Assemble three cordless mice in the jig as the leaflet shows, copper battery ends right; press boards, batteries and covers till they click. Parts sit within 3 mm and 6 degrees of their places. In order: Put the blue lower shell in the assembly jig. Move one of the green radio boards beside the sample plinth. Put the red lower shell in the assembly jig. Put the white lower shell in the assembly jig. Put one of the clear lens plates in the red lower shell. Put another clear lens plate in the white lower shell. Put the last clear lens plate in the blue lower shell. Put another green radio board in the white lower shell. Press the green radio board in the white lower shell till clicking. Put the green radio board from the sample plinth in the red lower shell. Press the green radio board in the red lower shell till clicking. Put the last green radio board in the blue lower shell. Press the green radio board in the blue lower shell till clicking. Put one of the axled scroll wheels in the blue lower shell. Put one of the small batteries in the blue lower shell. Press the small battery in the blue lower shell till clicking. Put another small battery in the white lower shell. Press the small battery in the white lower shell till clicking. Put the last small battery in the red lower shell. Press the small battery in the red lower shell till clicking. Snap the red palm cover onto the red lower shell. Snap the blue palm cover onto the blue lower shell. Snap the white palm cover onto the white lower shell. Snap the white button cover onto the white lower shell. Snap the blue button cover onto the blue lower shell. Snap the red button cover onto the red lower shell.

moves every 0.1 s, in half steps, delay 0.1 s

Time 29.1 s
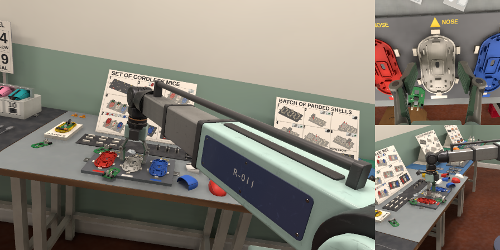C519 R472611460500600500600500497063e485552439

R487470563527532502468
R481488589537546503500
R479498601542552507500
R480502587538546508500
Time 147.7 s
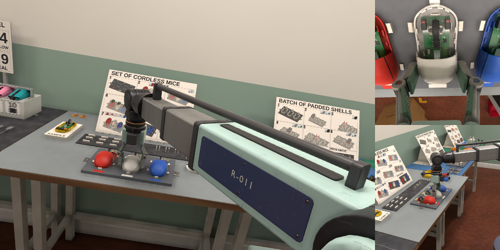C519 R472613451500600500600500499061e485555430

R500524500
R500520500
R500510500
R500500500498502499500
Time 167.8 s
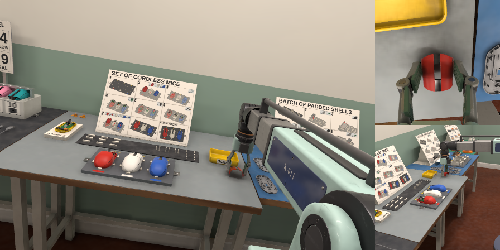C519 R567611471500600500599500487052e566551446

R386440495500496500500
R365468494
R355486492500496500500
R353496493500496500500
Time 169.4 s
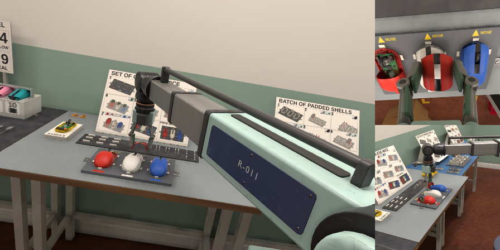C519 R470601467501600500600499495052e479544445

R378516494
R412520496
R447518499500498500500
R477510498
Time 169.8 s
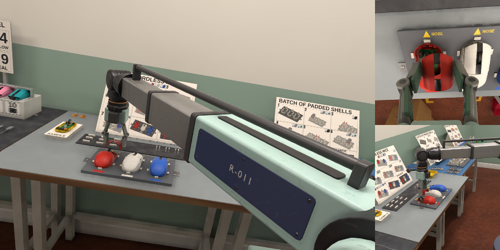C519 R450604466501600500600499497052e463547446

hold
R498500499
hold
hold
R500512500
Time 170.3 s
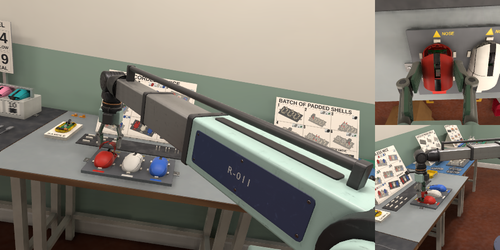C519 R448605466501600500600499498052e463547446

R500524500499502502500
R500536500
R500540500
R500538500
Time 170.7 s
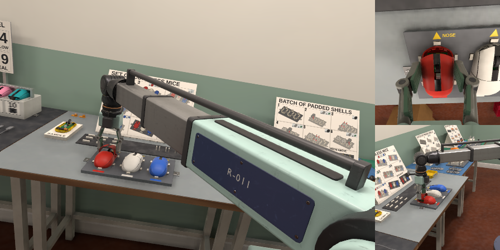C519 R448610466500600500600500497054e463552446

R500532500
R500524500
R500524500
R500526500
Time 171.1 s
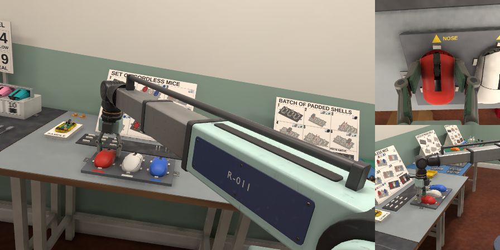C519 R448613466500600500600500497056e463555446

R500522500
R500514500
R500506500
R500504500
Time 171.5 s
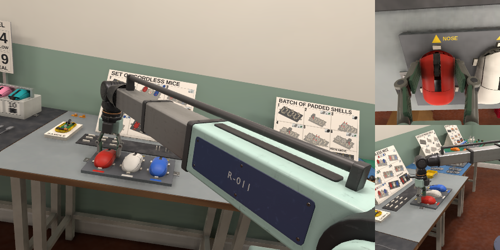C519 R448613466499600500600501497057e463555446

hold
hold
R500500500
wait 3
R500502500500500500511
hold
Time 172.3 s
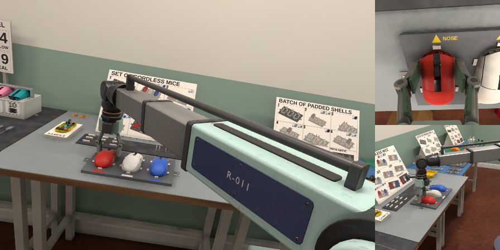C519 R448613466500600500600500497059e463555446

hold
hold
R500496500
R500486500
R502470501500500500522
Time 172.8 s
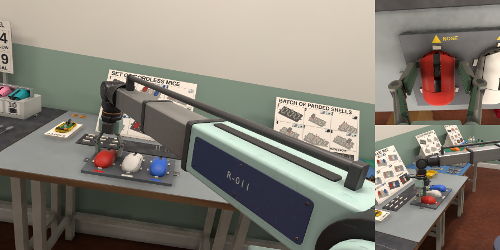C519 R448613466500600500600500497068e463554446

R505444498
R513420494
R529406485
R544406480
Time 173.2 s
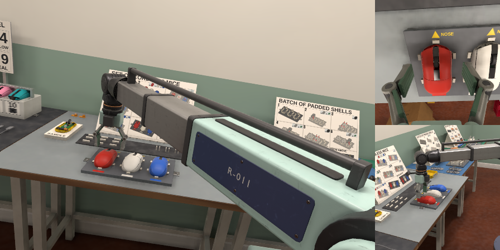C519 R450602465500600500600500497090e465543444

R554418476
R552436477
R538464484
R521486491
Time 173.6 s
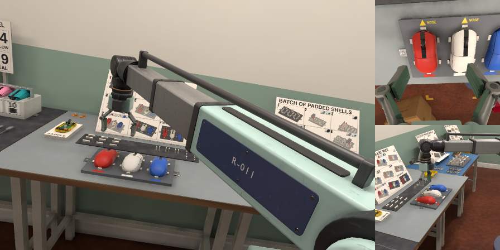C519 R458588461499600500600501497090e473533440

R510498497
R503500499
hold
hold
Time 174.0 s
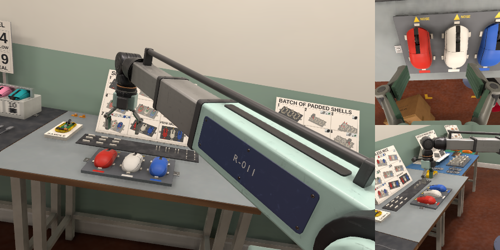C519 R460587460500600500600500497090e474533440

hold
hold
hold
hold
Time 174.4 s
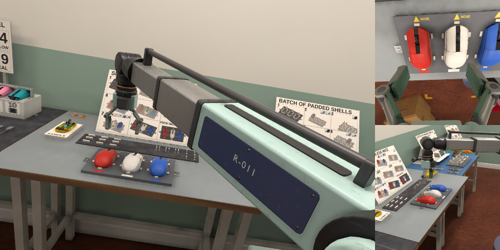C519 R460588460500600500600500497090e474533440

hold
hold
hold
hold
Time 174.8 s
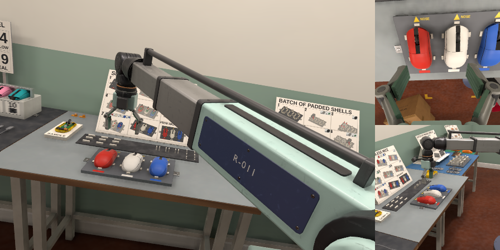C519 R460588460500600500600500497090e474533440

done
